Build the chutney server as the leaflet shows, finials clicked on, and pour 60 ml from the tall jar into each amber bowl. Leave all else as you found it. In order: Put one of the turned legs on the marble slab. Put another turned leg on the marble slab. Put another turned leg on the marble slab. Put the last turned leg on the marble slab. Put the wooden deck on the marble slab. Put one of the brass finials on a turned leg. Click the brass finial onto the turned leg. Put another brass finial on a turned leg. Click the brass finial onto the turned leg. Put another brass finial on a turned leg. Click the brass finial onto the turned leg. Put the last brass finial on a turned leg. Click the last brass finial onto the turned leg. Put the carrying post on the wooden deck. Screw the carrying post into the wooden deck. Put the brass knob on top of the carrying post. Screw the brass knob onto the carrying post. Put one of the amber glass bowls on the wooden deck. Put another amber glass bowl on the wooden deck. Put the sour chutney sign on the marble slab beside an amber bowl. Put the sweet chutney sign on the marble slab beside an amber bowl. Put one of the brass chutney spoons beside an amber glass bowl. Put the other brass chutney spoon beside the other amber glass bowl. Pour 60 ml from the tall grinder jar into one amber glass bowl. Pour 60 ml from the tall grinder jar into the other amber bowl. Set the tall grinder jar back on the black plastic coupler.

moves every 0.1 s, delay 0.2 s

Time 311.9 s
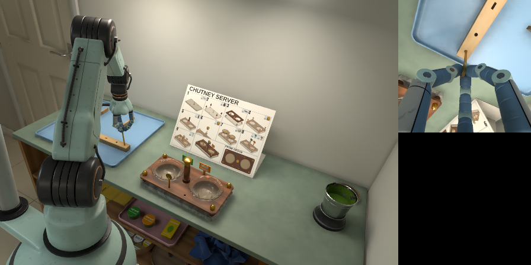C534 R430673509500600500544500590003t500489646i507505644m493505646e434555440

R531484469
R536488464500502500500t500510495m507490494
R537490463
R537492464499501500500t500511494i495493496m510490492
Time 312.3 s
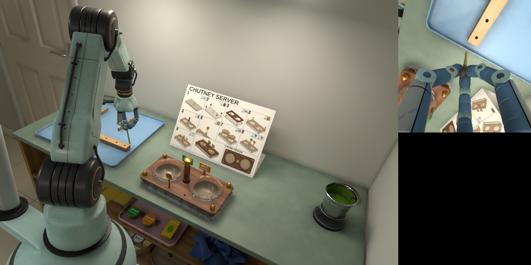C534 R442665496500600501546500589003t500489646i507505645m492504646e440546430

R538493463499501500500t500513493i494492495m511489491
R538495463499502500500i493492494m512488490
R538495463t500514493m511488491
R538496462500501499500t500513493
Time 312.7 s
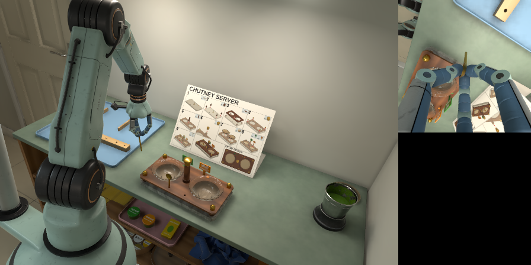C534 R458662480499600501547500588002t500489646i507505644m493504645e445539418

R538497462500502499500i494492495
R538498463
R538499463
R538500463499501499500i495493496
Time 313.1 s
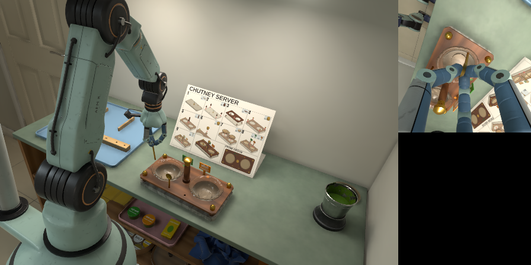C534 R474661463499600501549499587002t500489646i507504644m493504645e449535408

R539500463499502499500
R539502463
R539505463499502500500
R534509467
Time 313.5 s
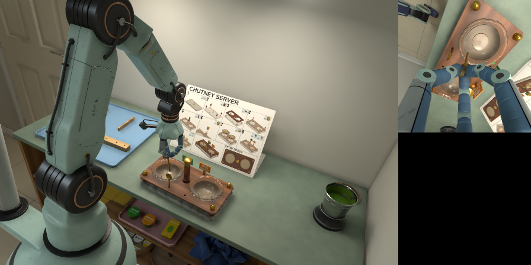C534 R488660449499600501551500586002t500489646i507504644m493504645e453534401

R527512474t500514492i496493496m510488491
R517514484
R507514493
R502510499t500512494i500495499m507490494
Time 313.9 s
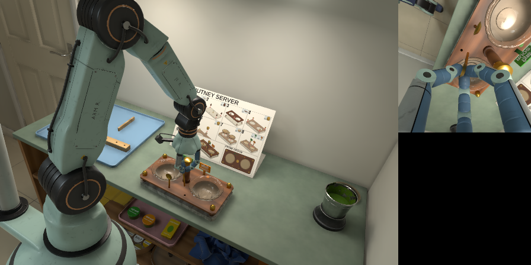C534 R502665435499600500552500585003t500489646i507504644m493503645e460535401

Rt499510495i501495500m506492496
R500501500500500499500t499511494m506492495
R500500500t499513493i500495499
Ri499495498
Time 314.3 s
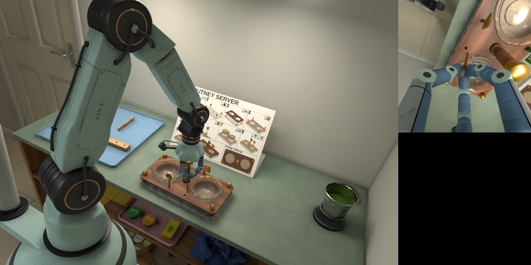C534 R502668434499600500552500585004t500489646i509505645m492503646e461536402

R501500501499500502500
R501500501499500505500
R502501501498500506500
R502501501498500506500
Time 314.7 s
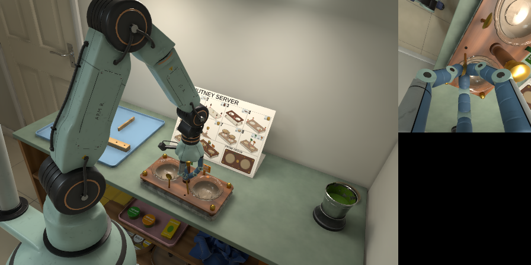C534 R502668434497600499552503585004t500489646i510505645m493503645e462537403

R501501501499500504500
hold
hold
R500500500500502500500i497494498m505493496
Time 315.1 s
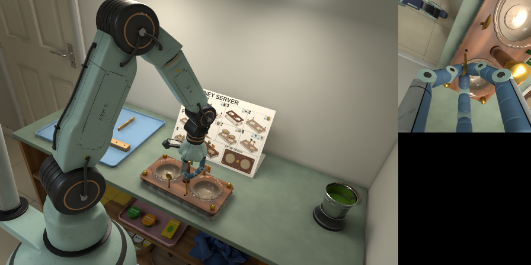C534 R503668435491600498552507585004t500490646i510505645m493503645e465538404

R498501500500508500500
R496502501500514500500
R494502502500515500500
R496502501500511500500
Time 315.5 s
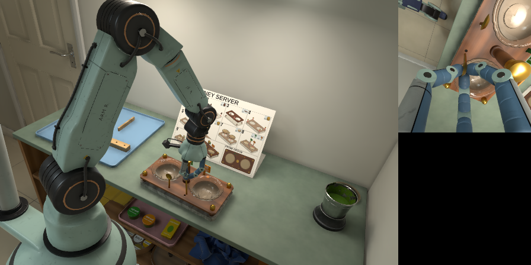C534 R502669435491600498558507581004t500490646i510505646m493503645e465538404

R499502500
R500503500
R500504500
R500504500
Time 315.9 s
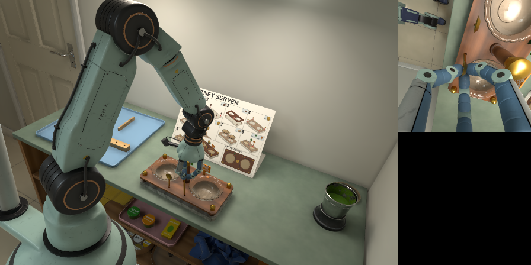C534 R501670435491600500568507573004t500490646i510505646m493503645e465538404

R501505500i496494497
R499500501t500514492i494492495m507491494
Rt500513493
hold
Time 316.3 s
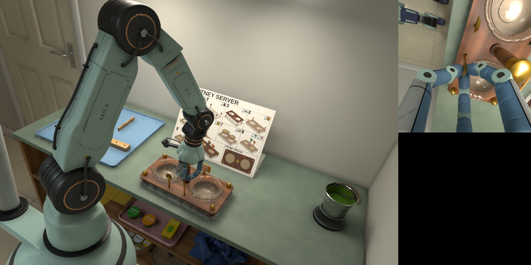C534 R501671435490600499568507573003t500491645i510505646m493503645e465539405

Rt500512493m507492495
hold
hold
R503499498502500502500
R507497497504500504500
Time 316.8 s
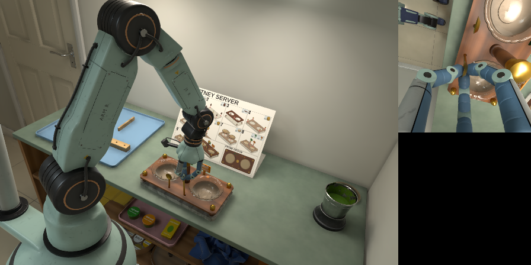C534 R500671436490600500568507573003t500490645i510505646m493503645e465538405

R509496496504501505500
R508496496504501505500
R505498498
R502499500
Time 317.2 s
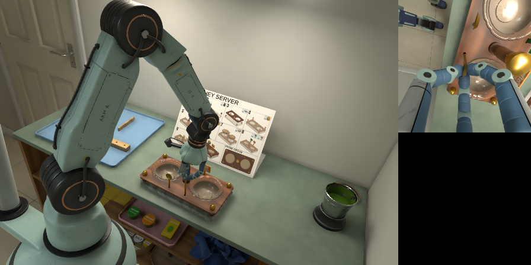C534 R503669434485599505568507573003t500490645i510505646m493503645e468539403

hold
hold
hold
R498501500500502500500
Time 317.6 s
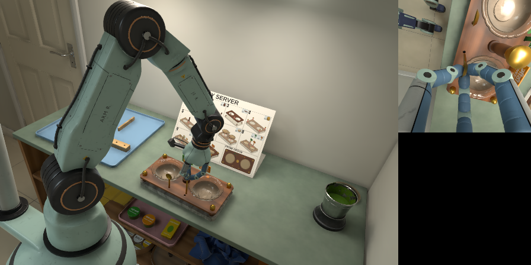C534 R504669434483598506568507573003t500490645i510505646m493503645e468539402

R496503500501504500500i493491494m506492495
R496503500501504500500
R498502500
R499503500500501500500
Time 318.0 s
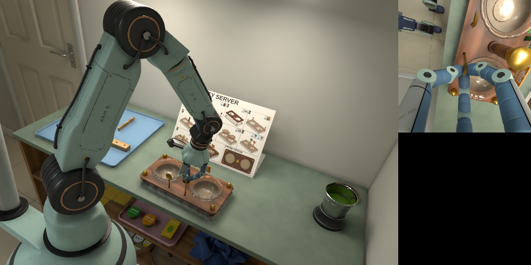C534 R503670434484598508572506569003t500490645i510505645m493503645e468539402

R500504500
R500504500
R500505500t500513493i492490494m507491495
R500500500i491490493m508490494
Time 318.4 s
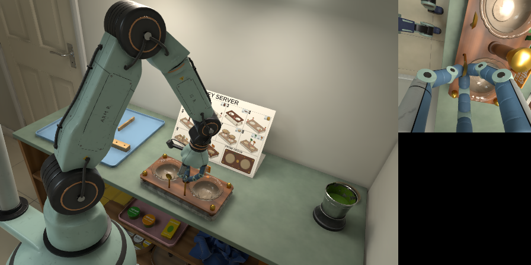C534 R502671434484598508572506569003t500491645i510505645m493503645e469539403

hold
hold
hold
hold
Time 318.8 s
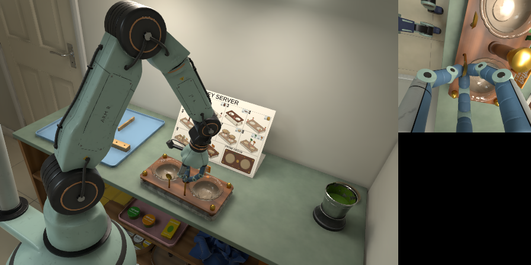C534 R502671434484598508572506569002t500490645i510505645m493503645e469539403

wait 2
R500499500
R500498500
R500497499
R500498498500499500500
hold
R500501499
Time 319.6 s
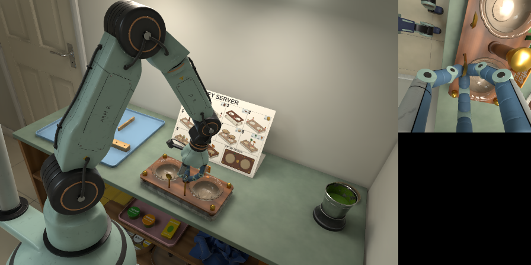C534 R502670434484598508572506569002t500490645i510505645m493503645e468539402

R500503500
R500504500
R500505500i491489493m507491494
R500505500
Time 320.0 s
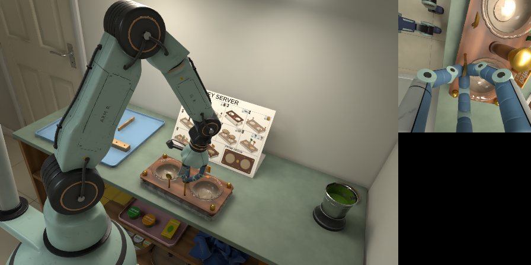C534 R502671434484598508571506570002t500490645i510505645m493503645e469539403

R500506501
R500506501499500500500
R500505501
R500505501499500500500
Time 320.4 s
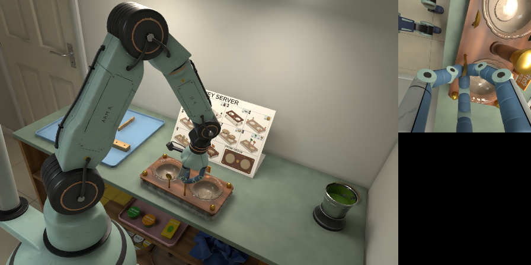C534 R502674434484598507571507570002t500490645i510505645m493503645e471541404

R500506501
R500506501
R500506500
R500505500
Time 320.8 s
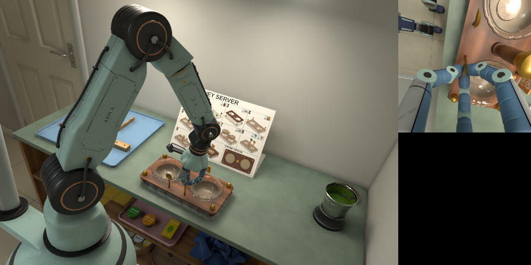C534 R502676434484598506571508570002t500490645i510505645m493503645e472542406

R500505500
R500506500
R499506500
R500506500m506491495
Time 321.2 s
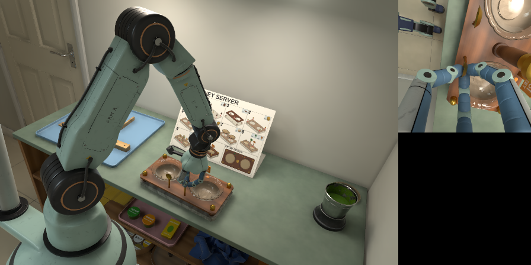C534 R502679434484598506571508570002t500490645i510505645m493503645e474543407

R500504500
R500500500
hold
hold
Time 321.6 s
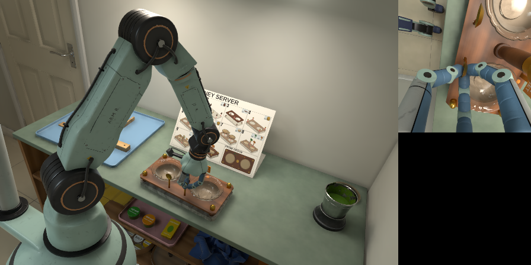C534 R502680434484598506571507570002t500490645i510505645m493503646e474544407

hold
R500500500
hold
Rt500512494i492492495m506493496
Rt500505497i497496498m502497498
Rt500499500i501500500m499500500
Rt500497500i502501500m498501500
Rt500496500i504502500m496502500
Rt500490500i509505500m488507500
Rt500490501i510506501m489507501
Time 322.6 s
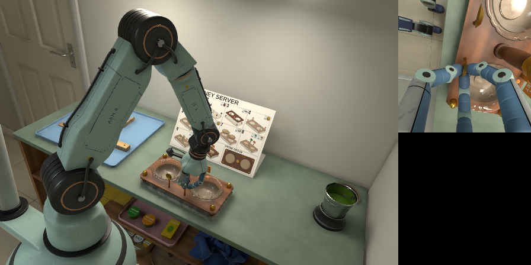C534 R502680434484598506571508570007t500488646i511506645m492504646e474544407

Rt500493501i505504501m492505501
hold
R500496500m499501500
R500491500
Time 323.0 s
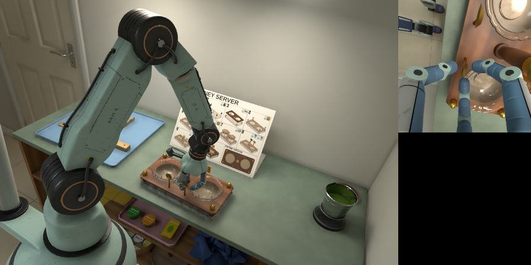C534 R502680434484598506571508570027t500478646i519511646m481510647e474544407

R500485500
R500481500
R500482500
R500487500
